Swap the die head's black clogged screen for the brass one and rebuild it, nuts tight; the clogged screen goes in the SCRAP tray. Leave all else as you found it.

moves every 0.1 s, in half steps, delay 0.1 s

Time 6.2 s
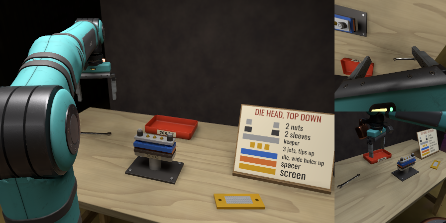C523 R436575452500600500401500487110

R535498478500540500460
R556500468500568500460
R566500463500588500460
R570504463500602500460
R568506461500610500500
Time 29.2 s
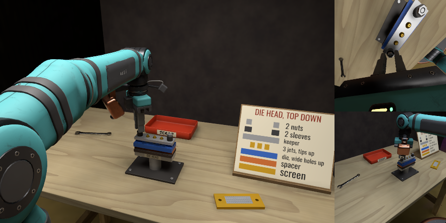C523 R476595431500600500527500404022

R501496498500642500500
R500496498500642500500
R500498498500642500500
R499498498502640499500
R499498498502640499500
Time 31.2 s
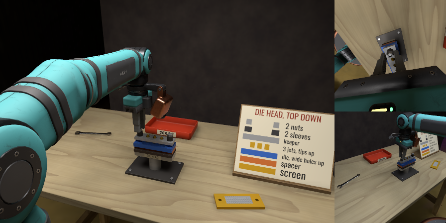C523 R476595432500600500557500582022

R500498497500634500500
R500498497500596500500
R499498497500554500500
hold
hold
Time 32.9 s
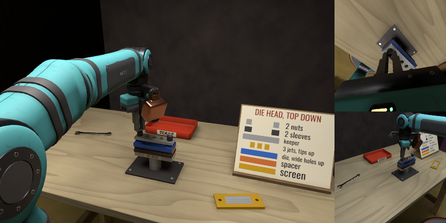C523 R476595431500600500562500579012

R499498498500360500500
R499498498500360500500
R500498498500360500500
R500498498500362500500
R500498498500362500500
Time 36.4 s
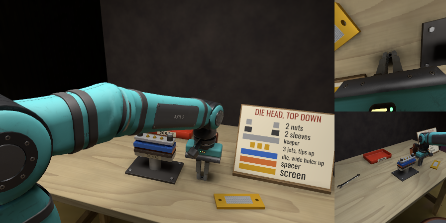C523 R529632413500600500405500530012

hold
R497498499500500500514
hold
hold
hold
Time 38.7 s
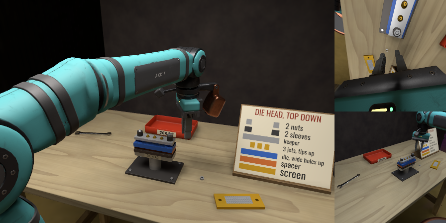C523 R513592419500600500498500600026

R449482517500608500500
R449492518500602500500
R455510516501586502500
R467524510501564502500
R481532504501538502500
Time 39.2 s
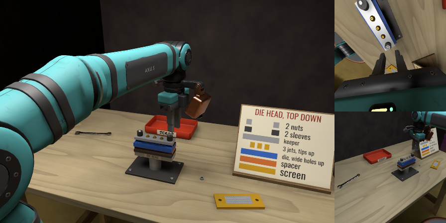C523 R503590422500600500564500577026

R492532500500518500500
R496522499
hold
hold
hold
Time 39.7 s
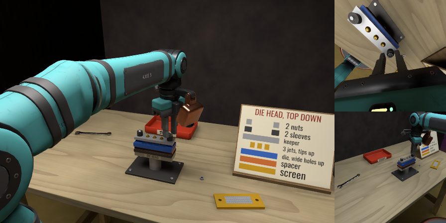C523 R502596423500600500573500568026

R500498497
hold
R500498497500500500474
hold
hold
hold
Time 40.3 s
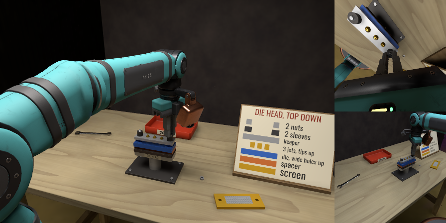C523 R502596423500600500573500568012

R499498499500476500500
R499498499500434500500
R499498499500392500500
R499498498500370500500
R499498498500362500500
R499498498500360500500
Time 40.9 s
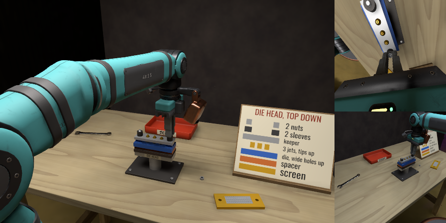C523 R502596423500600500524500597012

R500498498500360502500
R500498498500360502500
R501498498499360502500
R498498499502360501500
R498498499502360501500
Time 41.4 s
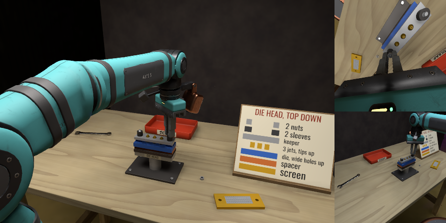C523 R502596423500600499431501573012

R499498498501360502500
R499498498501360502500
R499498498501360502500
R500498498500360502500
R498498500500360502500
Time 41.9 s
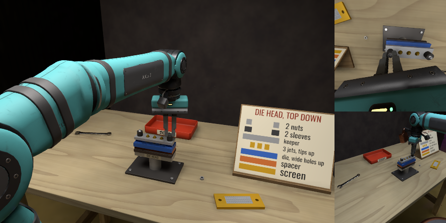C523 R502596423501600500402501481012

R498496499499360502500
R498496499499360502500
R498496499499360502500
R499496498498362501500
R499496498500384500500
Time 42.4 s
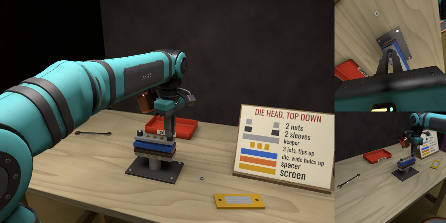C523 R502595423500600500463500407012

R498498499500428500500
hold
R498498498500492500500
hold
hold
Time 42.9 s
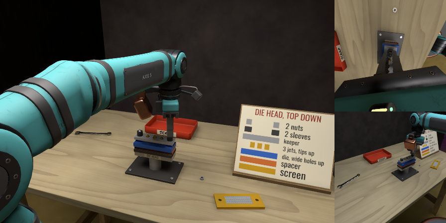C523 R502595423500600500503500400012

R498498498500500500510
hold
hold
hold
R500496498500508500500
R500496498500546500500
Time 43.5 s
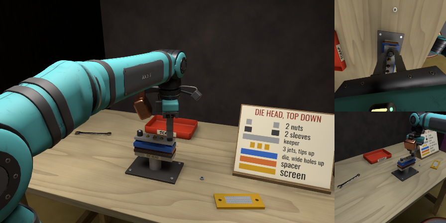C523 R502595423500600500504500400022

R500498498500592500500
R500498498500628500500
R500498498500642500500
R499498498500646500500
R499498498502646499500
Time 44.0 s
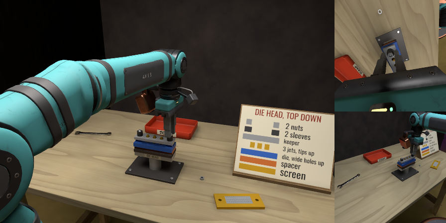C523 R502595423500600499438500422022

R499498499501646499500
R499498497501646498500
R499498497500648500500
R498498498500648500500
R498498498502646500500
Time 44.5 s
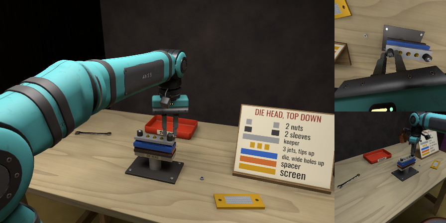C523 R502595423500600500401500515022

R499498498502646499500
R499498498502646499500
R499498498500646500500
R498498499498646499500
R499498497498646499500
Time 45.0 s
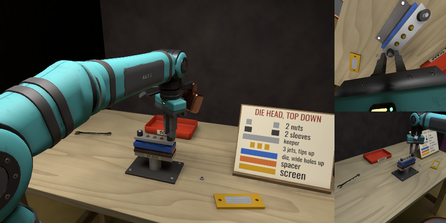C523 R502595423500600500463500593022

R499498498500648500500
R500498498500648500500
R500498498500646500500
R499498498500638500500
R499498498500600500500
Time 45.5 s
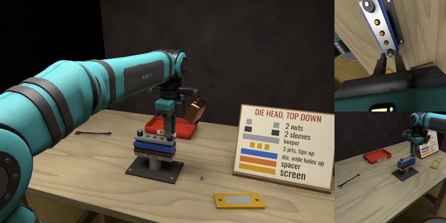C523 R502595423500600500562500578022

hold
hold
R499498497500504500500
hold
hold
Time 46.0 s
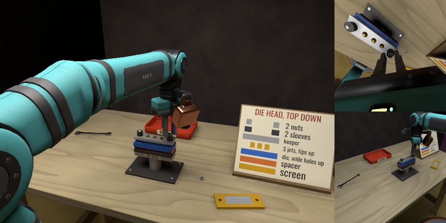C523 R502595423500600500585500553022

hold
R498498499500500500478
hold
hold
R499498497
R499498497500476500500
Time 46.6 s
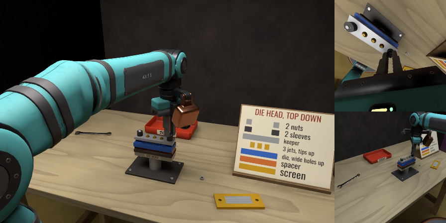C523 R502595423500600500585500553012

R499498497500436500500
R499498497500396500500
R500496497500374500500
R499496499500368500500
R499496498500366500500
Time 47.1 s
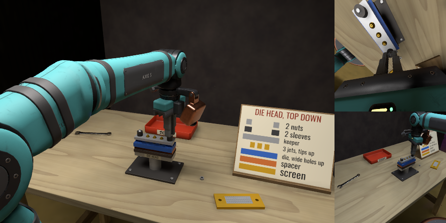C523 R502595423500600500544500590012

R499496498500366500500
R500496498500364500500
R500496498500364500500
R500496498500364500500
R499496497500366500500
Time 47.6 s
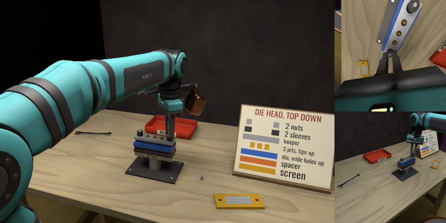C523 R502595423500600500451500587012

R498496499500366500500
R499496499500366500500
R499496498500366500500
R499496498500364500500
R500496498500364500500
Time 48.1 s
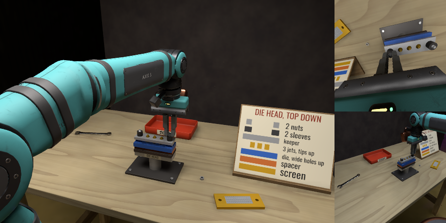C523 R502595423500600500401500510012

R498496498500364500500
R498496500500366500500
R498496499500366500500
R498496499499366502500
R499496499499364501500
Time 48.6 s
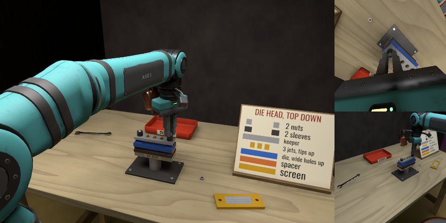C523 R502595423500600500435500424012

R499496498498364501500
R499496498500388500500
R498496498500430500500
hold
hold
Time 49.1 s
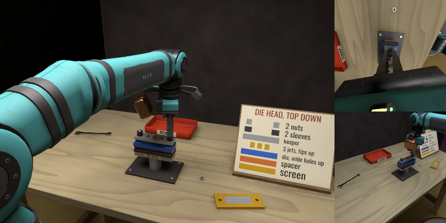C523 R502595423500600500507500400012

hold
hold
R498496498500500500510
hold
hold
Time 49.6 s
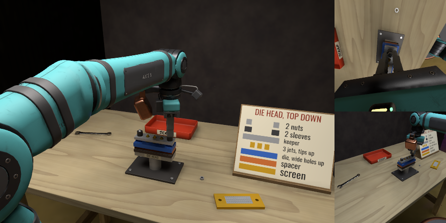C523 R502595423500600500509500400022

hold
R500500498500526500500
R500500498500570500500
R500498498500612500500
R498498498500636500500
R500498498500644500500
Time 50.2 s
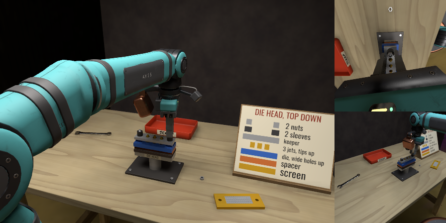C523 R502595423500600500470500405022

R499498498500646500500
R499498498500648500500
R499498499500648500500
R499498497501648498500
R499498497501646498500
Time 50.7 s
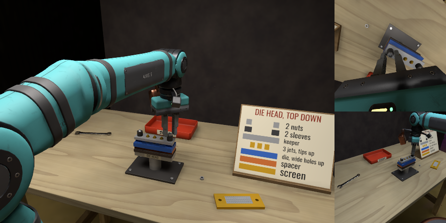C523 R502595423500600500402499478022

R498498498500646498500
R498498498500646500500
R499498498500646500500
R501498497500646500500
R500496497500646500500
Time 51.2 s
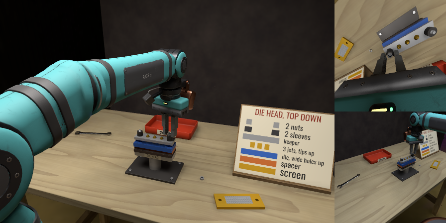C523 R502595423500600500432500574022

R500498497501646498500
R499498497501648498500
R498498498500648498500
R498498498500648500500
R500498498500646500500
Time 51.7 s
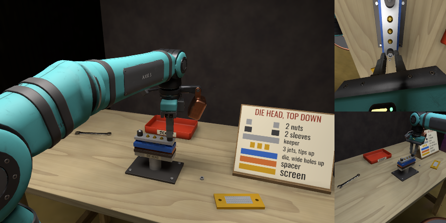C523 R502595423500600500530499595022

R499498498498620501500
R499498498498576501500
hold
R498498499500510500500
hold
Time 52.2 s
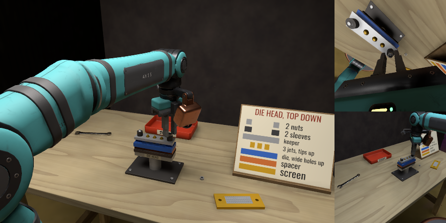C523 R502595423500600500582500558022

hold
hold
R500498497500500500478
hold
hold
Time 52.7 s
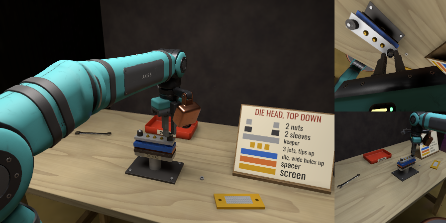C523 R502595423500600500582500557012

R500498497
R500498497500492500500
R500498497500452500500
R500498497500408500500
R500498497500372500500
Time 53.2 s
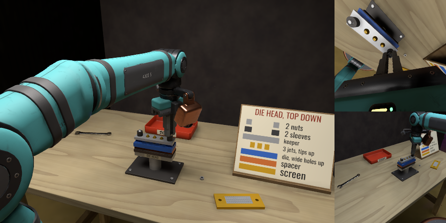C523 R502595423500600500568500573012

R500498497500358500500
R501498497500354500500
R499498498500354500500
R500496498500354500500
R500496498500354500500
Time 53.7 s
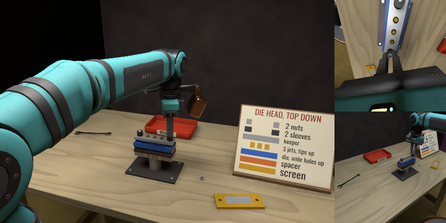C523 R502595423500600500473500596012

R501496498500354500500
R500496500500354500500
R500496500500354500500
R500496500500352500500
R500496500501352502500
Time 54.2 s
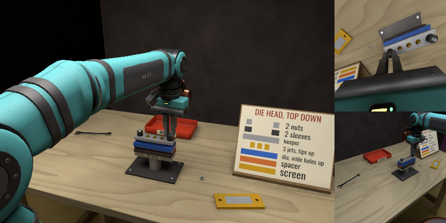C523 R502595423501600500403501525012

R500496500500354502500
R500496500500354502500
R498496500500354502500
R498496499499354502500
R498496499500354500500
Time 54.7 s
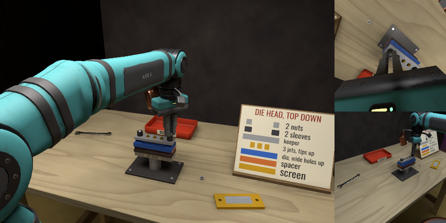C523 R502595423500600500430500429012

R499496499500354500500
R497496499500360500500
R497496499500400500500
R498496498500444500500
hold
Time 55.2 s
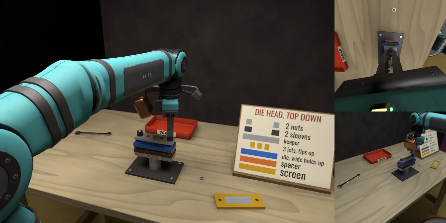C523 R502595423500600500507500400012

hold
hold
hold
R498498498500502500510
hold
hold
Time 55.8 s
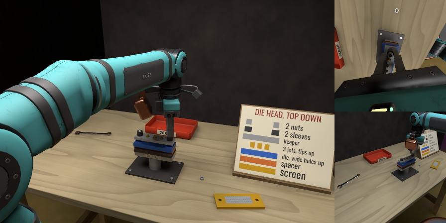C523 R502595423500600500509500400022

R498498498
R498498498500524500500
R498498498500568500500
R500498498500612500500
R500498498500638500500
R500498498500646500500
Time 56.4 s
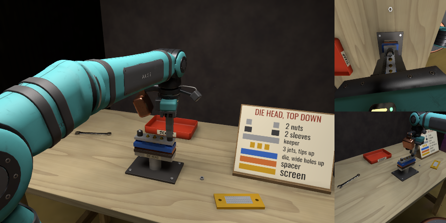C523 R502595423500600500470500405022

R499498498500646500500
R499496498500646500500
R499496499501646499500
R499498497501646498500
R499498497501646498500
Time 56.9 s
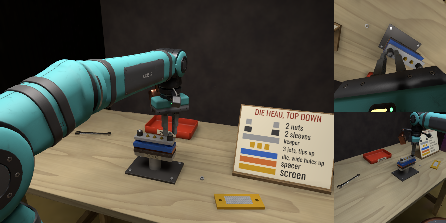C523 R502595423500600500402500478022

R500498498500646500500
R500498498500648500500
R499498498502648499500
R498498497502648499500
R497498497501646499500
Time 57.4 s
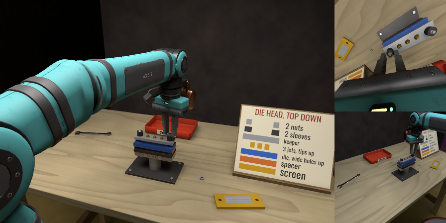C523 R502595423500600500433500574022

R498498499500646500500
R500498500500646500500
R500498498500646500500
R500498498500646500500
R499498496498646500500
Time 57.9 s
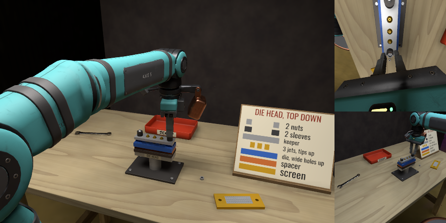C523 R502595423500600500530500595022

R499498498498622501500
R499498498500578500500
hold
hold
hold
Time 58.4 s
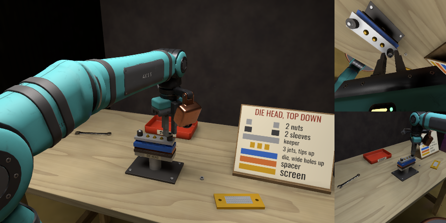C523 R502595423500600500582500557022

hold
R500498497500500500478
hold
hold
hold
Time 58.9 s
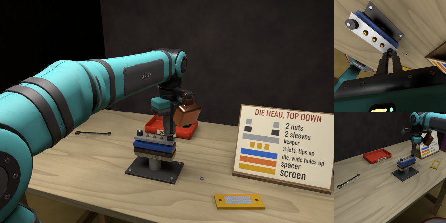C523 R502595423500600500582500557012

R500498497500492500500
R500498497500456500500
R500498497500414500500
R500498497500382500500
R499498499500370500500
R499498498500366500500
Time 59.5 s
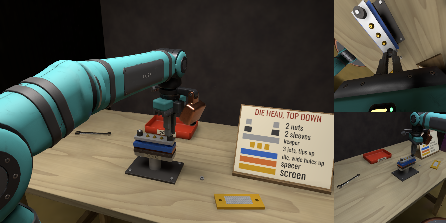C523 R502595423500600500547500588012

R499498498500364500500
R500498498500364500500
R500498498500364500500
R500496498500366500500
R499496497500366500500
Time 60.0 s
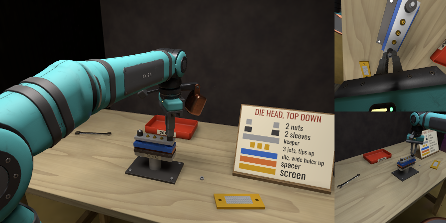C523 R502595423500600500454500589012

R498496499500366500500
R499496499500364500500
R499496498500364500500
R499496498500364500500
R500496498500364500500
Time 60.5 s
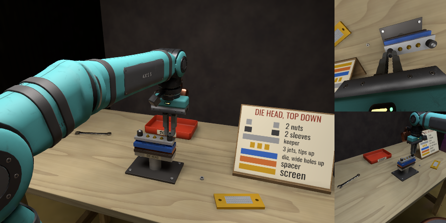C523 R502595423500600500401500513012

R498496498500364500500
R498496500500364500500
R498496499500366500500
R498496499499366502500
R499498499499366501500
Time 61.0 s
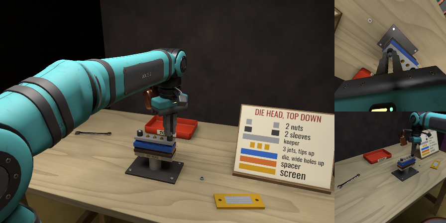C523 R502595423501600500433500426012

R499498498498364501500
R499498498501370502500
R499496498501406502500
R498494498
R498494498
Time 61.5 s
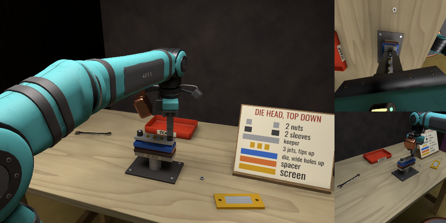C523 R502594423500600500512500401012

hold
hold
hold
R494478499
R485460504500502498500
R457448515500506498500
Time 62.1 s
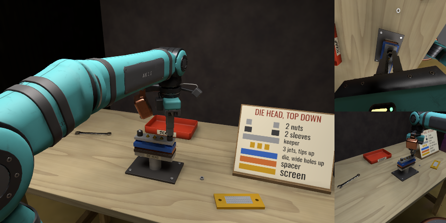C523 R501593423500600500516500401012

R427452527500512500500
R395468539500516500500
R379482545500518502500
R370502547502520500500
R370516548502522502500
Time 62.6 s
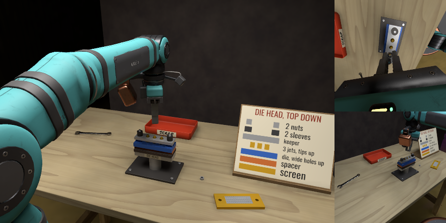C523 R484586430501600499507499400012

R372534546502524502500
R375546546502524502500
R383564542500524502500
R390578540500524502500
R403594534500524502500
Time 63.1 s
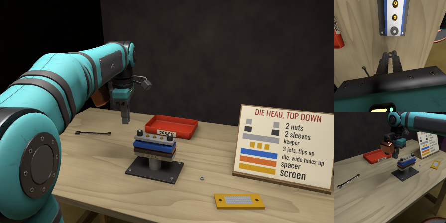C523 R459594440501600499490500401012

R417606530502524502500
R435618522502522502500
R450624518502520502500
R467620509500516502500
R481606505500514500500
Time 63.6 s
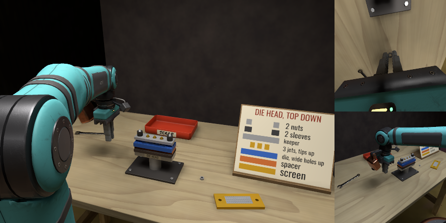C523 R444617446500600500474500403012

R492580500
R498554499
R499528498
hold
hold
